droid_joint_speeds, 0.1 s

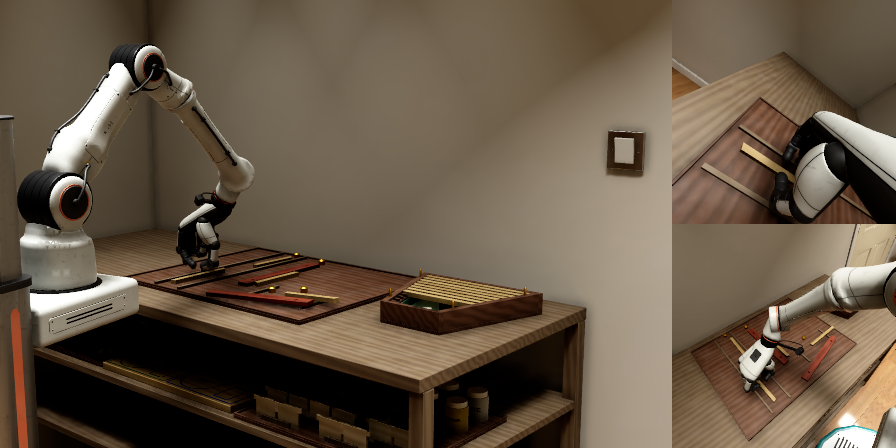R joints 8 36 100 31 61 -134, 613 53 851, -1 -3 -100, 22 97 -3, 9, tips 24 43 155, 25 86 157, 9 62 105, -14 56 93, -30 55 85. Torso joints 530. Base. Camera -1377 -1425 1414, 87 47 -18, 47 -88 0

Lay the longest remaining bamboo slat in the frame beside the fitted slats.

[-0.03, 0.01, -0.01, 0.02, -0.02, 0.02, 0.96, 0.000, 0.000, 0.000, 0.000, 0.000, 0.000, 0.000, 0.000, 0.000, 0.000, 0.000, 0.000, 0.000, 0.000, 0.000, 0.000, 0.000, 0.000, 0.00]
